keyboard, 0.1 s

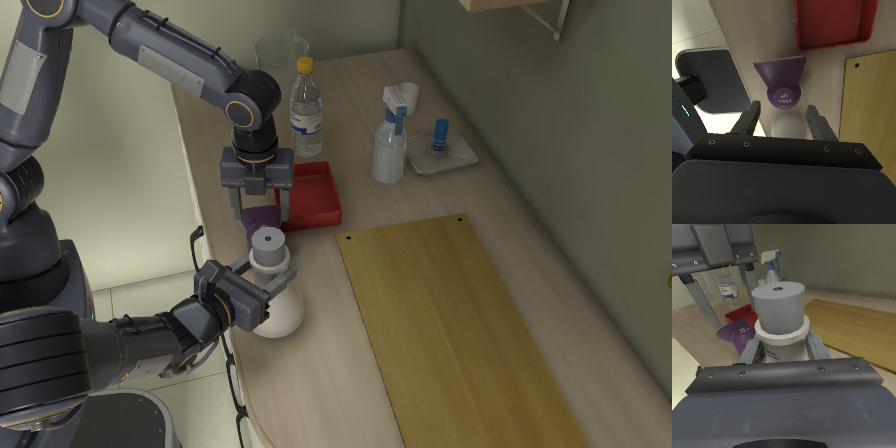R -84 798 698, 59 17 79, 80 0 -59, 54. L -112 791 809, 0 100 0, 100 0 -3, 66. Base. Camera 918, 1 71 70, 100 -2 0

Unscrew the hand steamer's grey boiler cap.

R> x10 L> d1 r15 s7 e8
